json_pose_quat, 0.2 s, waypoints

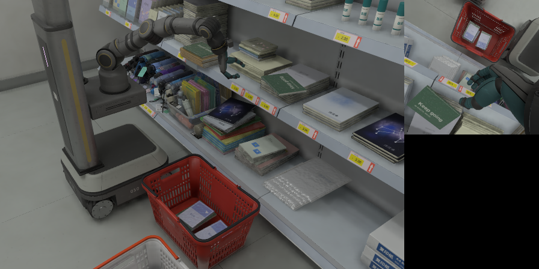R 376 -529 770, 85 -29 -44, -42 14 -90, 32, tips 13 17 105, 18 62 105, 3 62 105. Base. Camera -529 -1542 1378, 48 67 -56, 81 -58 0
{"arm": {"position": [0.376, -0.529, 0.770], "rotation": [0.309, -0.495, 0.690, -0.428], "gripper": 0.032, "thumb": [0.013, 0.017, 0.105], "index": [0.018, 0.062, 0.105], "middle": [0.003, 0.062, 0.105]}, "base": [0.000, 0.000, 0.000]}

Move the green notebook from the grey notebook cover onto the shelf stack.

{"arm": {"position": [0.377, -0.529, 0.770], "thumb": [0.013, 0.017, 0.104], "index": [0.018, 0.061, 0.105], "middle": [0.003, 0.061, 0.105]}, "base": [0.043, -0.012, -0.001]}
